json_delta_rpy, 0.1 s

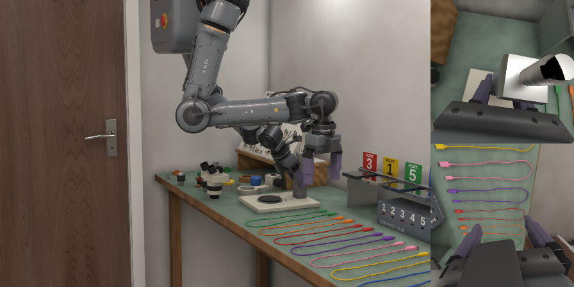R 269 -380 194, 0 0 -100, -96 -27 0, 94. L 428 40 77, 57 0 -82, 1 -100 0, 44. Base. Camera -492 -1664 528, 33 93 -16, 94 -33 0

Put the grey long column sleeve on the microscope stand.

{"left": {"grip": 0.62}}
